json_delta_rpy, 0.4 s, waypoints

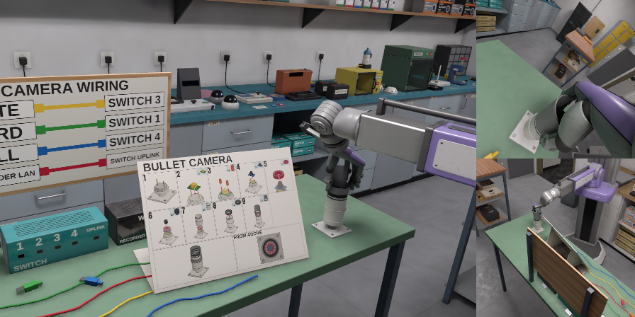R 622 -219 140, 3 3 -100, -40 -92 -4, 54, tips 15 10 123, 21 79 123, 5 79 123, -13 72 119, -28 74 108. Base. Camera 300 890 604, 47 -81 -35, -85 -53 8

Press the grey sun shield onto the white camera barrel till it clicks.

{"arm": {"position": {"x": -0.1, "y": 0.6, "z": -5.1}, "rotation": {"roll": 1.1, "pitch": 1.7, "yaw": 0.0}, "grip": 0.43, "thumb": {"thumb_x": -1.8, "thumb_y": 20.2, "thumb_z": -4.0}, "index": {"index_x": 0.2, "index_y": -9.2, "index_z": -0.6}, "middle": {"middle_x": 0.7, "middle_y": -14.9, "middle_z": -3.0}, "ring": {"ring_x": 0.1, "ring_y": -2.0, "ring_z": -0.4}, "little": {"little_x": 0.1, "little_y": 0.0, "little_z": 0.2}}, "base": {"forward": 0.0, "left": 0.3, "turn_left": 0.0}}
